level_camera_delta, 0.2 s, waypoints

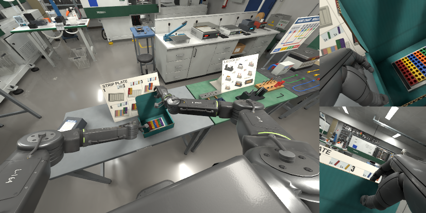R -31 472 509, -47 72 51, -9 -61 79, 18, tips 12 18 105, 13 61 105, 5 37 62, -8 34 56, -18 33 50. L -128 650 360, 27 95 11, 41 -1 -91, 33, tips 13 -8 105, 12 -70 106, 5 -36 62, -8 -33 56, -18 -33 50. Base. Head -19 50. Camera 728, 0 77 64, 100 0 0

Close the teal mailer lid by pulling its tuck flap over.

R500501502500500500487t500510500i500491500m500500500r500500500l500500500 L500513498497501500499t489498499i500501500r500500500l500500500 B500500500 E504500
